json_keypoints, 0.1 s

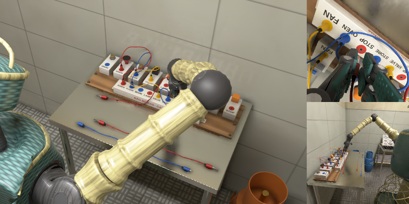R 824 -238 990, 33 5 -94, -36 93 -8, 13. Base. Camera -319 -665 2198, 62 30 -72, 47 -88 4
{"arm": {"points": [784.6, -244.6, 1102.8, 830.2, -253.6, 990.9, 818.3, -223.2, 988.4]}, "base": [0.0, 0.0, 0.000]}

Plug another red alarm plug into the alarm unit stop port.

{"arm": {"points": [780.9, -242.7, 1087.4, 824.3, -245.8, 975.1, 817.0, -227.2, 973.5]}, "base": [-0.1, 0.0, 0.000]}
